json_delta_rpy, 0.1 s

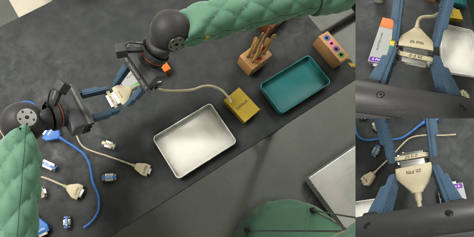R 792 250 157, 2 69 -72, 100 -3 -1, 54. L 794 294 155, -8 -84 -53, -100 10 0, 53. Camera 477 312 915, 23 -17 -96, -58 -81 0

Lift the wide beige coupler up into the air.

{"right": {"position": {"x": -1.1, "y": 0.5, "z": 0.3}, "rotation": {"roll": 0.3, "pitch": 0.1, "yaw": -3.3}, "grip": 0.40}, "left": {"grip": 0.39}}
